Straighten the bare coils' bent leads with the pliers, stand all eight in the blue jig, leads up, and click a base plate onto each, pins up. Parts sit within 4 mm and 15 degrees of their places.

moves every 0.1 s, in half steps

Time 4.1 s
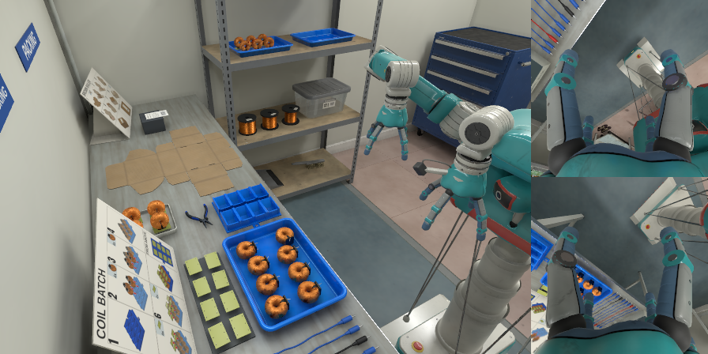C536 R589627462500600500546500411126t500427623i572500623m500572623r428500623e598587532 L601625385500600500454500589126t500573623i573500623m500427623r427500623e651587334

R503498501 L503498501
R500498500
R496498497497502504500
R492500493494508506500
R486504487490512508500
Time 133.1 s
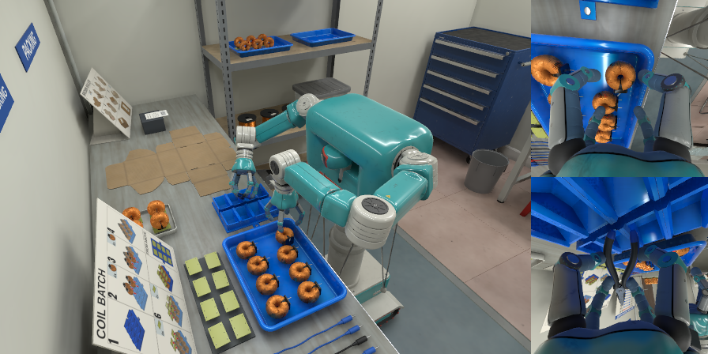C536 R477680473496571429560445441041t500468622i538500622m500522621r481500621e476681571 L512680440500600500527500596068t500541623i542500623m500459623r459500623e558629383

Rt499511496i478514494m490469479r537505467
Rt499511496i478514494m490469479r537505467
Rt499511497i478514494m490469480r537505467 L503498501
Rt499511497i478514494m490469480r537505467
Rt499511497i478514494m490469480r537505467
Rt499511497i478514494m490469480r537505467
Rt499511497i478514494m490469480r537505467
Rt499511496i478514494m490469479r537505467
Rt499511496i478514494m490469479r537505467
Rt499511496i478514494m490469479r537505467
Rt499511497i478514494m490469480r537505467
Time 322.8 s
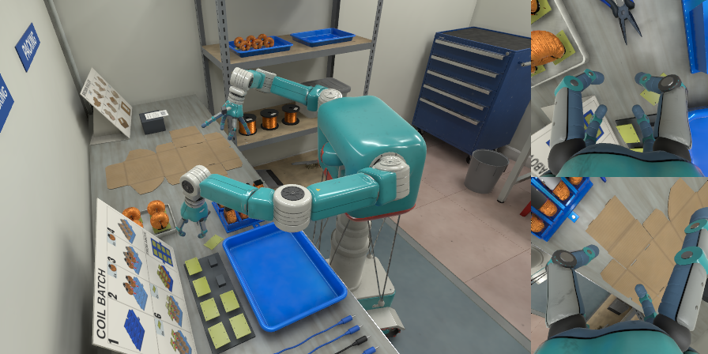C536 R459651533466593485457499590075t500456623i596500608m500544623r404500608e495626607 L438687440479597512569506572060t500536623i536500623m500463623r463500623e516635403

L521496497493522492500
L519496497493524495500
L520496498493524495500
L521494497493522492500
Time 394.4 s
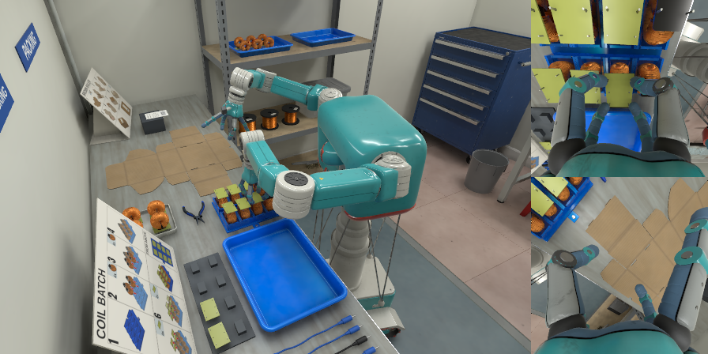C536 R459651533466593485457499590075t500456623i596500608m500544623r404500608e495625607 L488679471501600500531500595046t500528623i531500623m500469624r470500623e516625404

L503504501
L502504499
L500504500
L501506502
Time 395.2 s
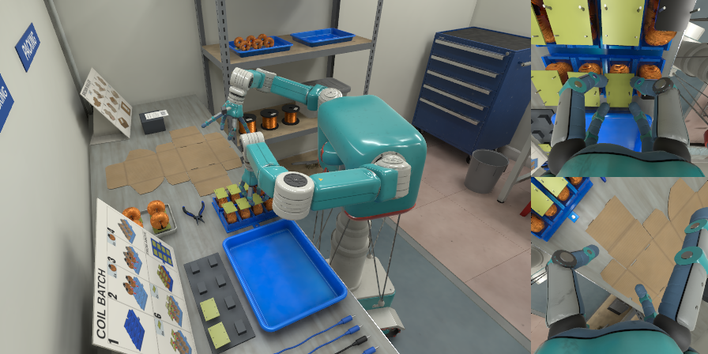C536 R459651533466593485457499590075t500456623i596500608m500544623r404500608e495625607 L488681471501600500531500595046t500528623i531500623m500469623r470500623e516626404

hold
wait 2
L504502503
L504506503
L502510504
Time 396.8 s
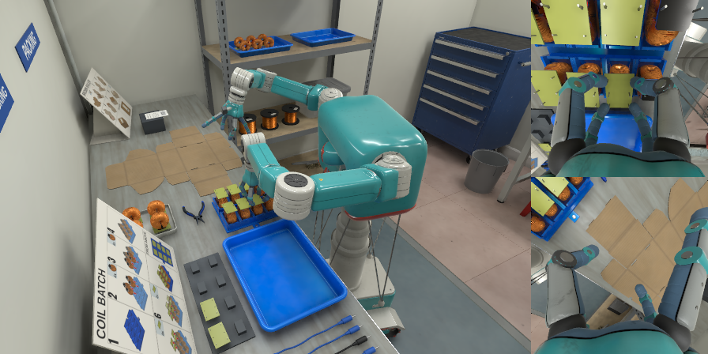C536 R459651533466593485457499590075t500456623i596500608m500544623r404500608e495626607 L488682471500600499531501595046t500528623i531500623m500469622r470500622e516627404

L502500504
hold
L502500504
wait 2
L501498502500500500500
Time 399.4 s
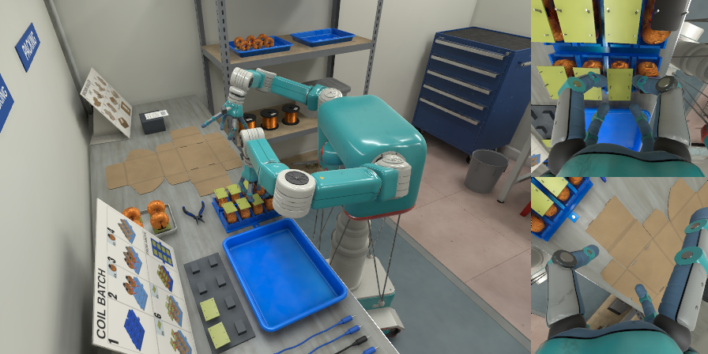C536 R459651533466593485457499590075t500456623i596500608m500544623r404500608e495625607 L488676470500600500531500595050t500532622i532500623m500469623r469500623e516624404

L489452456t500501501i502500501
L480476422m500499500
L474496403
L472502399500502500500
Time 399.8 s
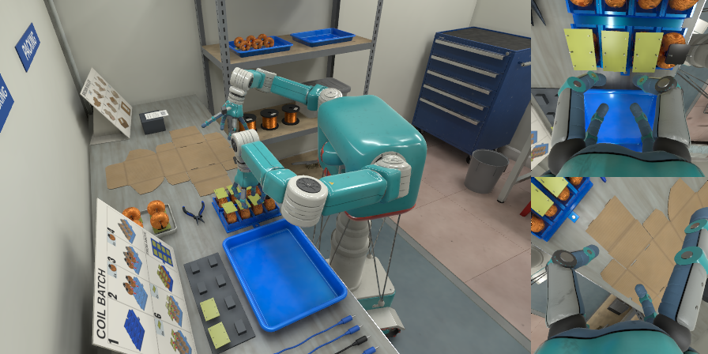C536 R459651533466593485457499590075t500456623i596500608m500544623r404500608e495625607 L483672454500600500531500595052t500533623i533500624m500467623r468500623e522622394

L473504401
L474504400
L473502398
L472502399500502500500
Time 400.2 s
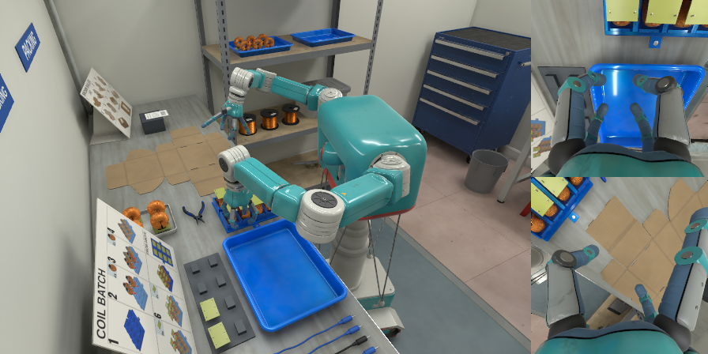C536 R459651533466593485457499590075t500456623i596500608m500544623r404500608e495625607 L478673435500600500532500595052t500533623i533500624m500467623r468500623e530624384

L473502401
L473504398
L473506398
L474510400
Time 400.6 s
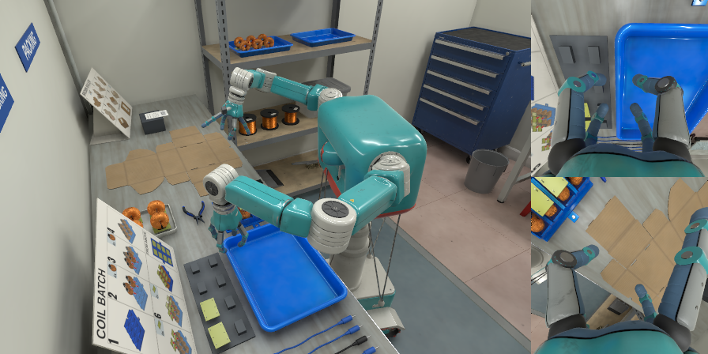C536 R459651533466593485457499590075t500456623i596500608m500544623r404500608e495625607 L471674410500600501533499595052t500533623i533500624m500467623r468500623e535626378

L474512403
L474518403
L475520404
L476520406
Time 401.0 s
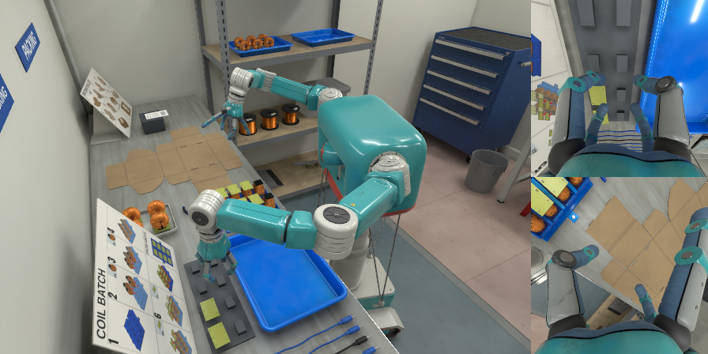C536 R459651533466593485457499590075t500456623i596500608m500544623r404500608e495625607 L465679389500600501533499595052t500533623i533500624m500467623r468500623e536629376

L477518417
L481516433
L486510450
L492506465
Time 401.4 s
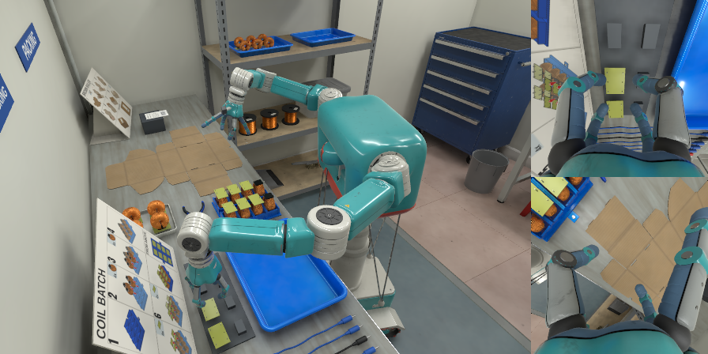C536 R459651533466593485457499590075t500456623i596500608m500544623r404500608e495625607 L461682376500600501533499595052t500533623i533500624m500467623r468500623e534632378

L497502481
hold
hold
hold
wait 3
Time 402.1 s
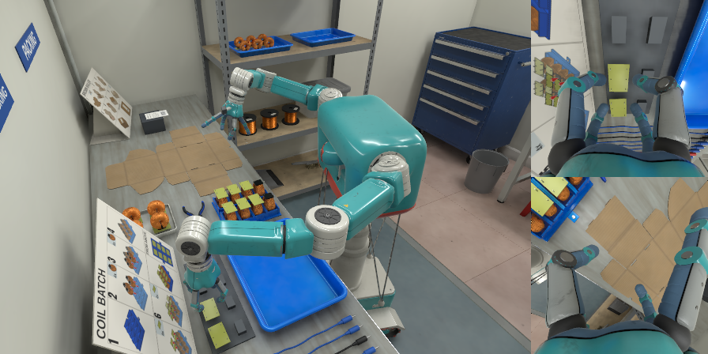C536 R459651533466593485457499590075t500456623i596500608m500544623r404500608e495625607 L460683374500600500533500595052t500533623i533500624m500467623r468500623e533632379

L501516497500502500500t500504500i504500500m500496500r495500500
L500534496
L500544496500502500500
L501542497500502500500
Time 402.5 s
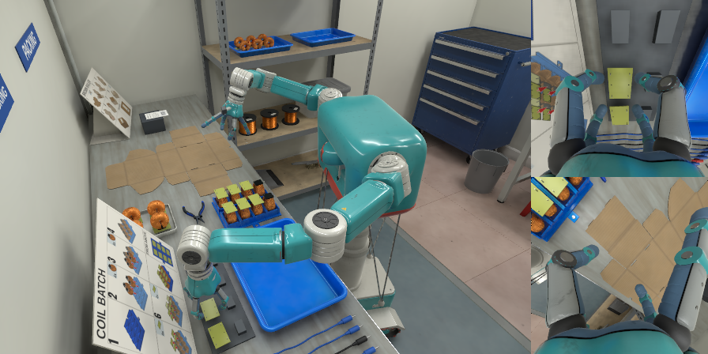C536 R459651533466593485457499590075t500456623i596500608m500544623r404500608e495625607 L460690373500600500534500594059t500536623i536500624m500464623r464500623e532635379

L504532498
L502520499
hold
L501500502
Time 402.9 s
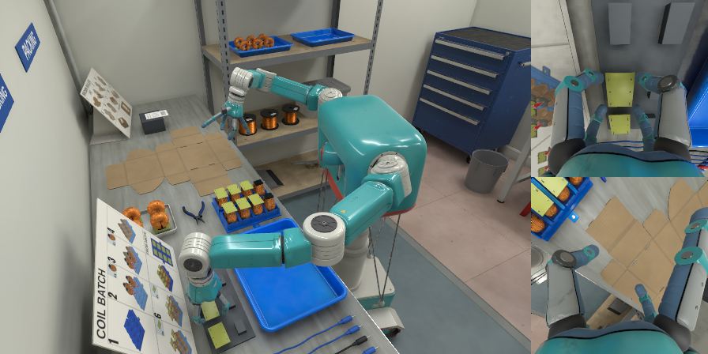C536 R459651533466593485457499590075t500456623i596500608m500544623r404500608e495625607 L460695373500600500534500594060t500536623i537500624m500463623r463500623e532638379

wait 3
Lt500494500i494500500m500508500r508500500
Lm500510500r510500500
Lt500494500i494500500m500505500r505500500
Lt500494500i494500500m500505500r505500500
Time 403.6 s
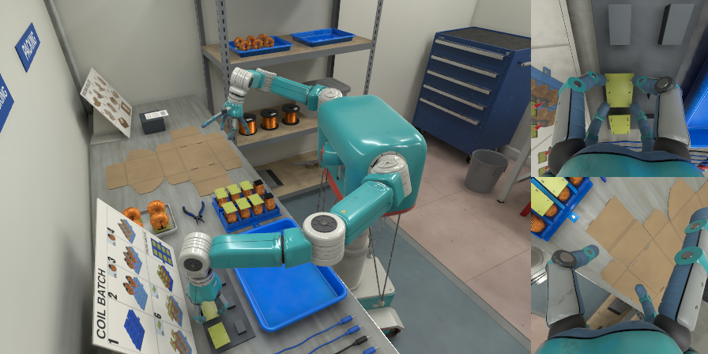C536 R459651533466593485457499590075t500456623i596500608m500544623r404500608e495625607 L460695373500600500534500594048t500531624i532500624m500469624r469500623e532638379

L502498499t500497499i495500499m500505499r504500499
Lt500494498i491500497m500510497r510500497
Lt500492496i487500495m500514495r514500495
Lt500492497
hold
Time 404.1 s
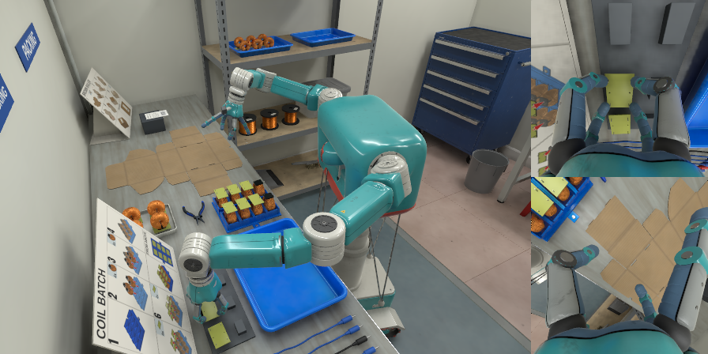C536 R459651533466593485457499590075t500456623i596500608m500544623r404500608e495625607 L460695373500600500534500594046t500529623i530500623m500470623r469500623e532638379

hold
L501482502
L501466502
L502446499
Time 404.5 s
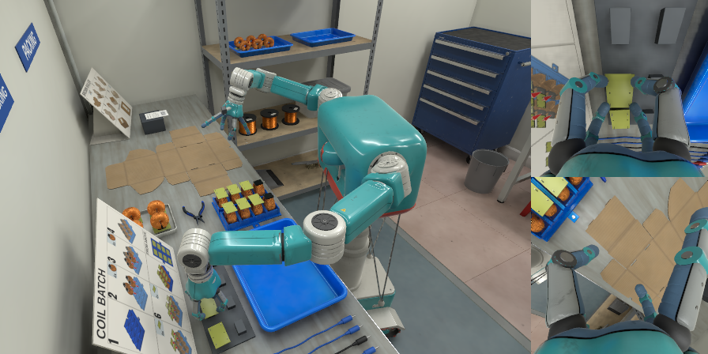C536 R459651533466593485457499590075t500456623i596500608m500544623r404500608e495625607 L460690373500600500534500594046t500529623i530500623m500470623r469500623e532636379

L504436503
L510428526
L518432557e517460489
L524448580
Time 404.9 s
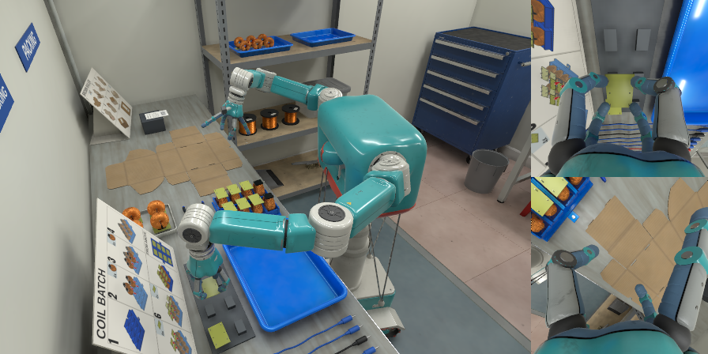C536 R459651533466593485457499590075t500456623i596500608m500544623r404500608e495625607 L462676381500600500534500594046t500529623i530500623m500470623r469500623e534629378

L528466596
L531480602500498500500
L531480602
L531480602
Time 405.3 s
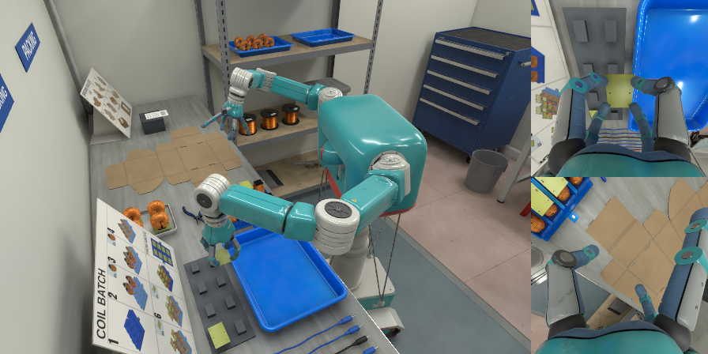C536 R459651533466593485457499590075t500456623i596500608m500544623r404500608e495625607 L468673400500600500534500594046t500529623i530500623m500470623r469500623e537626377

L532480603
L529482603500500500500
L530482604
L532486603e478486526
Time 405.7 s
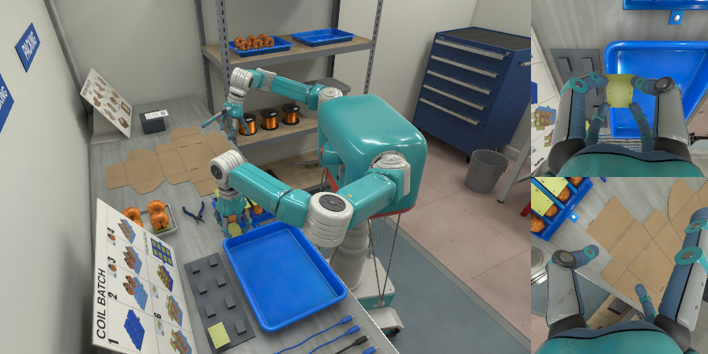C536 R459651533466593485457499590075t500456623i596500608m500544623r404500608e495625607 L475669425500600499534501594046t500529623i530500623m500470623r469500623e533624380

L532488603e471486534
L531492602e468490538
L530496604
L532498603
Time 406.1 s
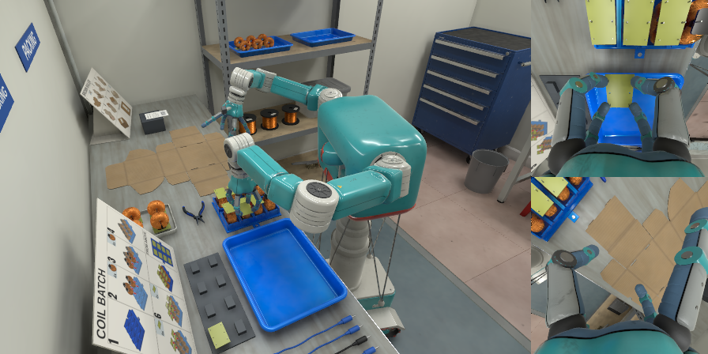C536 R459651533466593485457499590075t500456623i596500608m500544623r404500608e495625607 L481668444500600499534501594046t500529623i530500623m500470623r469500623e527621388

L532500603
L529500603
L529502603
L531500602
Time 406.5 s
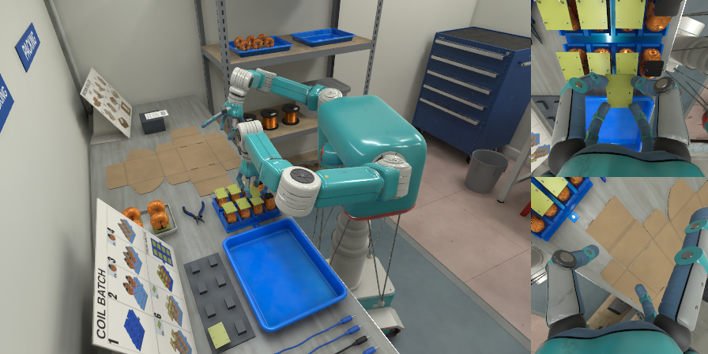C536 R459651533466593485457499590075t500456623i596500608m500544623r404500608e495625607 L487669466500600499534501594046t500529623i530500623m500470623r469500623e518621401

L531500597
L526500584
L522500568
L514498547
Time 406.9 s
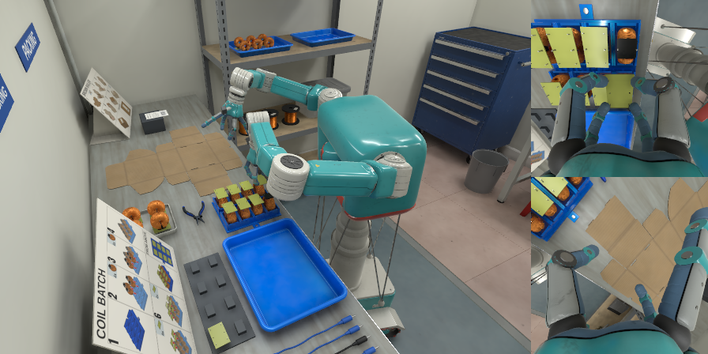C536 R459651533466593485457499590075t500456623i596500608m500544623r404500608e495625607 L492670484500600499534501594046t500529623i530500623m500470623r469500623e513620415

L510498531
L506498515
hold
hold
hold
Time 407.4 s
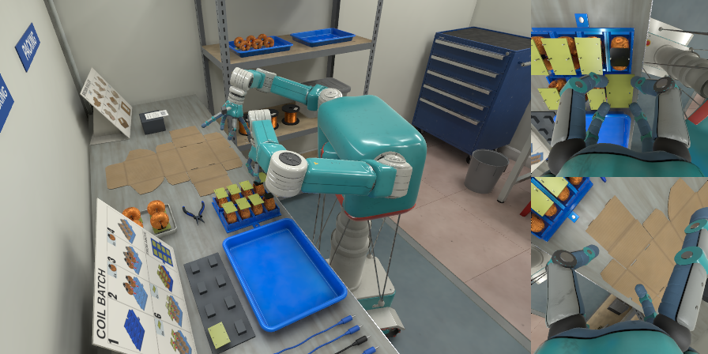C536 R459651533466593485457499590075t500456623i596500608m500544623r404500608e495625607 L493670488500600500534500594046t500529623i530500623m500470623r469500623e512620418

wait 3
L495506516
L488516532
L485524538
L484526534501502502500
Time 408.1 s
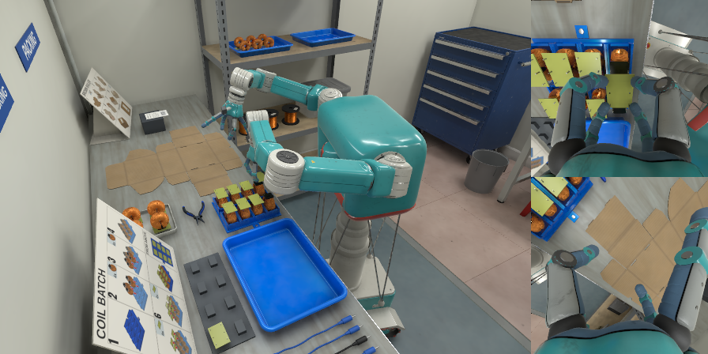C536 R459651533466593485457499590075t500456623i596500608m500544623r404500608e495625607 L491673494500600499534500594046t500529623i530500623m500470623r469500623e511622424

L490524524
L496516514
L498508505
hold
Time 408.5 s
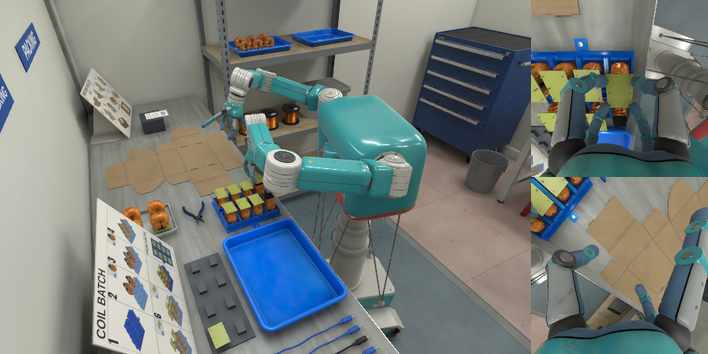C536 R459651533466593485457499590075t500456623i596500608m500544623r404500608e495625607 L489677497500600500534500594046t500529623i530500623m500470623r469500623e510624427

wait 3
L502498499
L502500499
L503502501
L503504501
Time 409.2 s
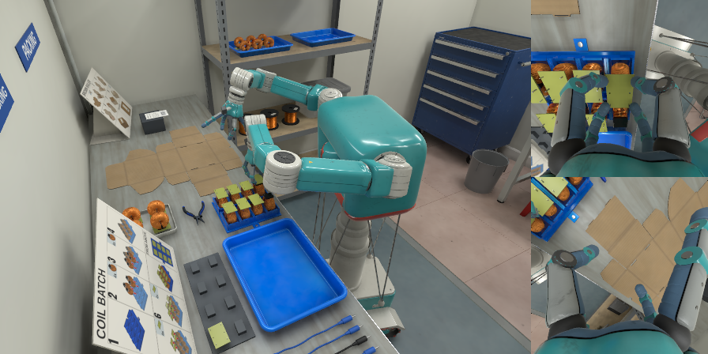C536 R459651533466593485457499590075t500456623i596500608m500544623r404500608e495625607 L489678497500600500534500594046t500529623i530500623m500470623r469500623e510625427

L503506501
L502506499
L502506499
L503504501
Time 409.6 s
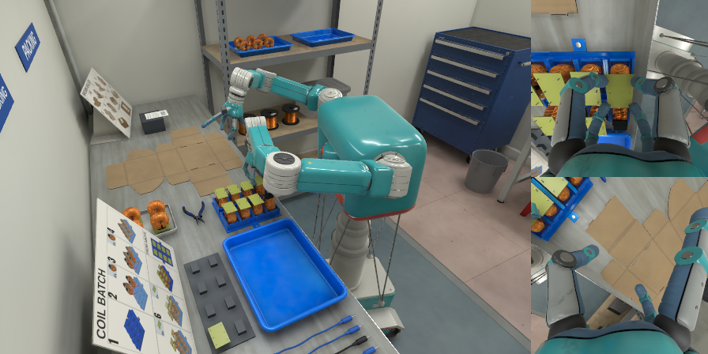C536 R459651533466593485457499590075t500456623i596500608m500544623r404500608e495625607 L489680497500600500534500594046t500529623i530500623m500470623r469500623e510626427

L503504501
L501506502
L500506500
L503498501
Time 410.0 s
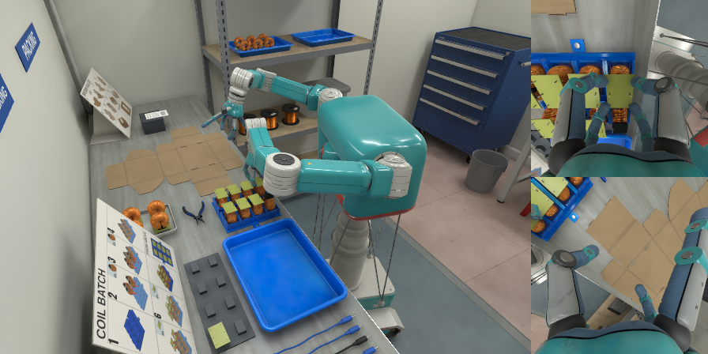C536 R459651533466593485457499590075t500456623i596500608m500544623r404500608e495625607 L489681497500600500535500594046t500529623i530500623m500470623r469500623e510626427

hold
L500498500
hold
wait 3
L503502501
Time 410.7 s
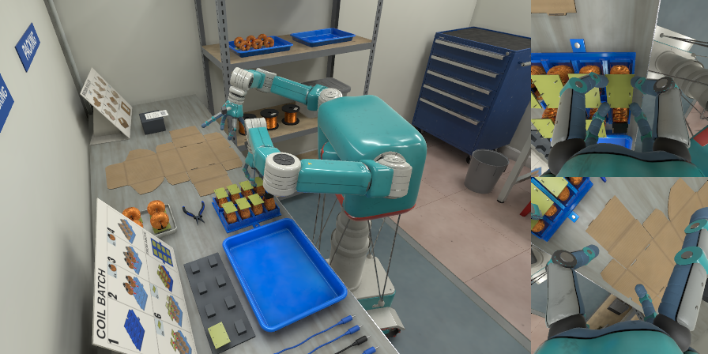C536 R459651533466593485457499590075t500456623i596500608m500544623r404500608e495625607 L489681497500600500534500594046t500529623i530500623m500470623r469500623e510626427

L503506501
L503510501
L503514501
L503520501
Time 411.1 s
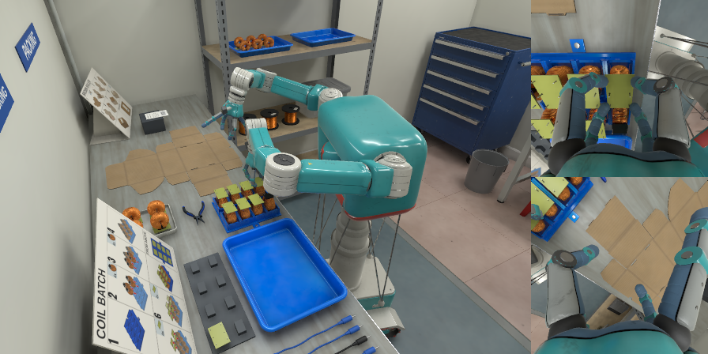C536 R459651533466593485457499590075t500456623i596500608m500544623r404500608e495625607 L489682497499600500534500594046t500529623i530500623m500470623r469500623e509627427

L503522501
L501526502
L501530502
L501530502
hold
L501522502
L501514502
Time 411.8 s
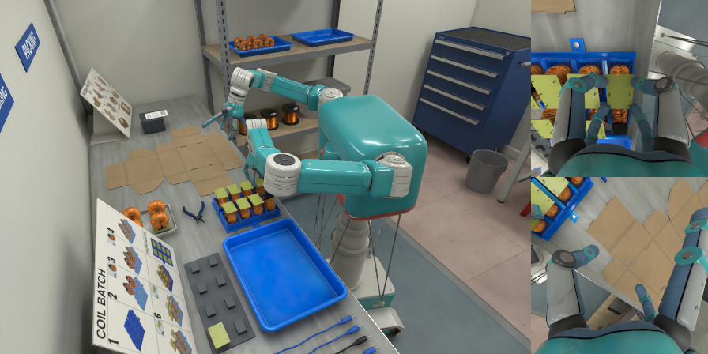C536 R459651533466593485457499590075t500456623i596500608m500544623r404500608e495626607 L489682497499600499534501594046t500529623i530500623m500470622r469500622e509627427

L501506502
L501500502
L501498502
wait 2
Lt500493498i489500497m500512497r512500497
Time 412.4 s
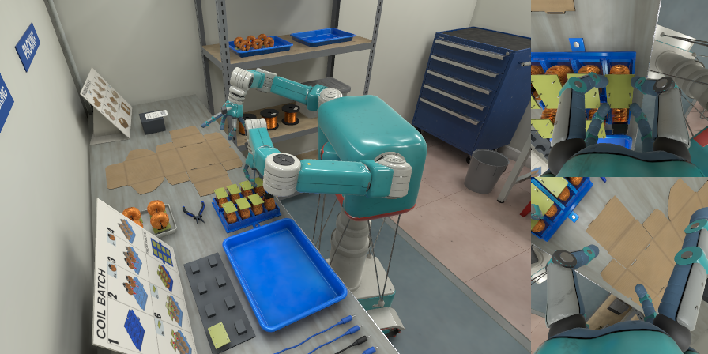C536 R459651533466593485457499590075t500456623i596500608m500544623r404500608e495625607 L489682497500600499534501594046t500529623i530500623m500470622r469500622e509627427

Lt500498499i495500499m500506499r506500499
Lt500503500i501500500m500499500r500500501
Lt500504500i504500500m500496501r497500501
Lt500504501
L501500502500500500500i504500500m500496501r497500500
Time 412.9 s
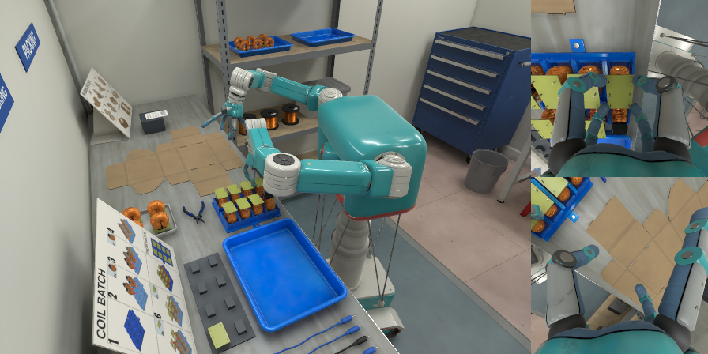C536 R459651533466593485457499590075t500456623i596500608m500544623r404500608e495625607 L489682497500600500534500594051t500533623i532500623m500468623r468500623e509627427

Lt500501500i502500500
Lm500499500r498500500
L502490499
L502476499r500500501
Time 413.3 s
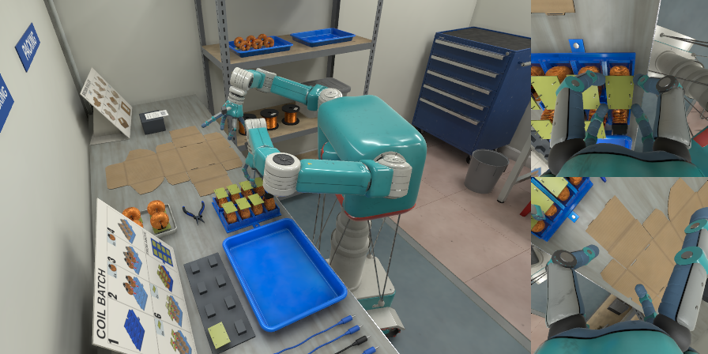C536 R459651533466593485457499590075t500456623i596500608m500544623r404500608e495625607 L489681497500600500534500594054t500534623i534500623m500466623r466500623e509627427

L501458493i499500500r501500500
L499444478
L495450450
L489474417500498500500
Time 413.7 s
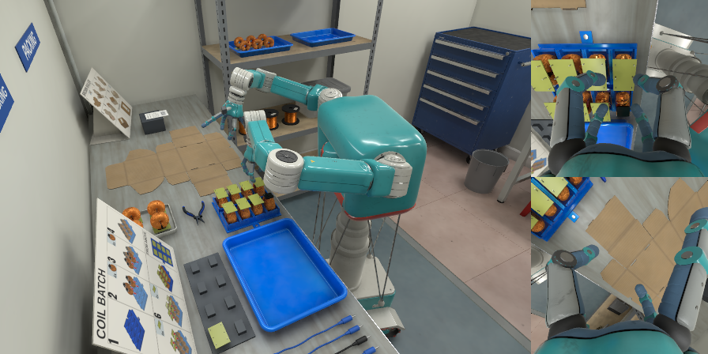C536 R459651533466593485457499590075t500456623i596500608m500544623r404500608e495625607 L489672492500600500534500594054t500534623i534500623m500466623r466500623e511622423

L487494398
L486502391500498500500
L486502391500498500500
L488502392500496500500
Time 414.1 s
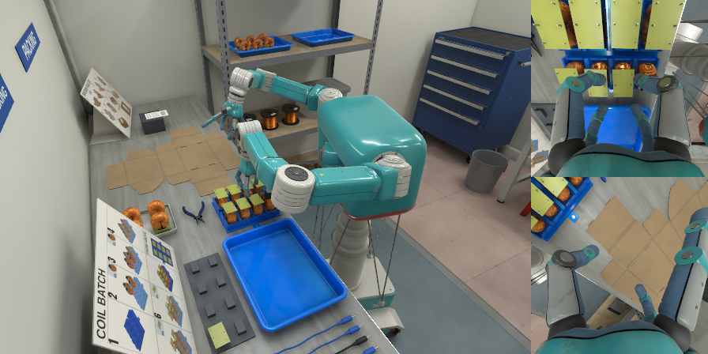C536 R459651533466593485457499590075t500456623i596500608m500544623r404500608e495625607 L485672469500600500533500594054t500534623i533500623m500466623r466500623e517623404

L488502392
L486500391
L484500392500498500500
L486500391
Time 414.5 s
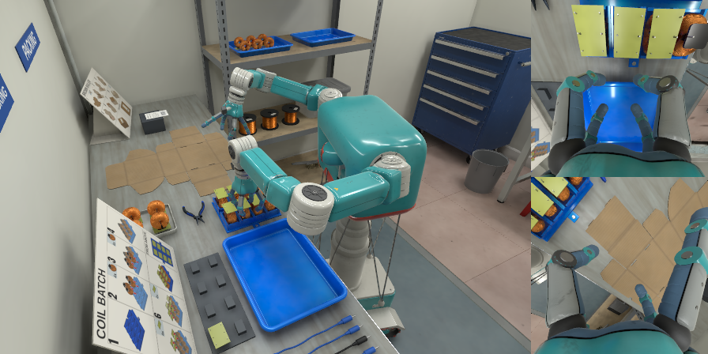C536 R459651533466593485457499590075t500456623i596500608m500544623r404500608e495625607 L482673446500600501531500595054t500534623i533500623m500466623r466500623e526624388

L487502393499498498500
L487502393497498499500
L486502391498496501500e542496461
L487500393
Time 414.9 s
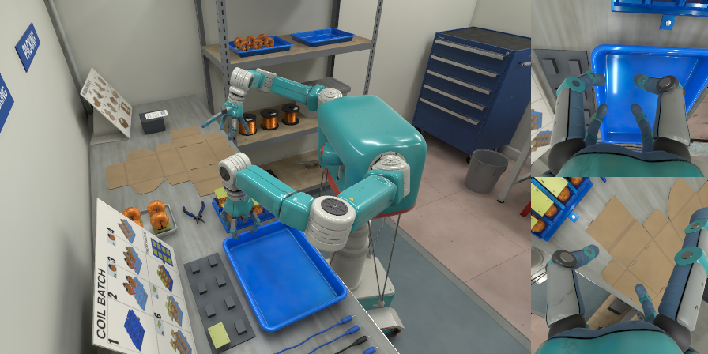C536 R459651533466593485457499590075t500456623i596500608m500544623r404500608e495626607 L478674422500600500529500596054t500534623i533500623m500466623r466500623e536625378

L487502393500498500500
L485506394
L485510394m500501500
L487512393
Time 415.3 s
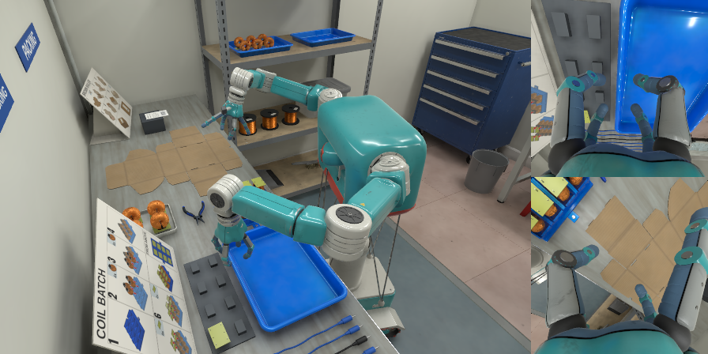C536 R459651533466593485457499590075t500456623i596500608m500544623r404500608e495626607 L475675399500600500528500596054t500534623i533500623m500466623r466500623e542626372

L487514393
L485516394
L486516396
L487514398
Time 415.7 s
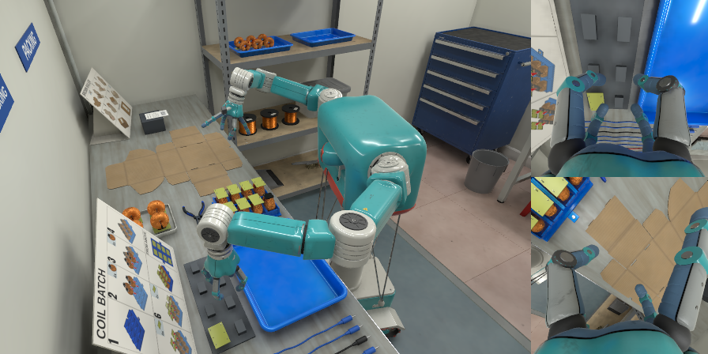C536 R459651533466593485457499590075t500456623i596500608m500544623r404500608e495626607 L472679376500600500528500596053t500534623i533500623m500467623r466500623e544629370

L487512407
L490512421
L494508439
L497504461
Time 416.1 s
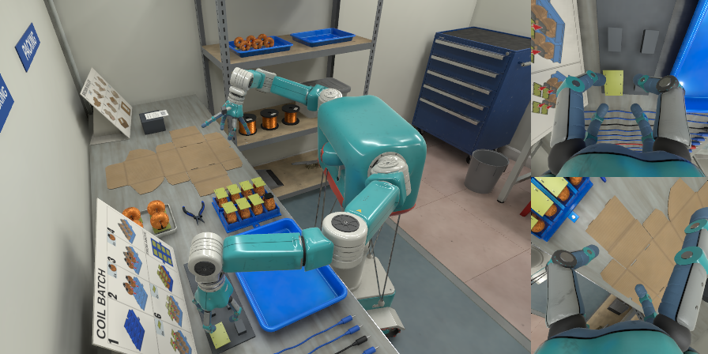C536 R459651533466593485457499590075t500456623i596500608m500544623r404500608e495626607 L469682359500600500528500596053t500534623i533500623m500467623r466500623e541632372

L499500478
hold
hold
hold
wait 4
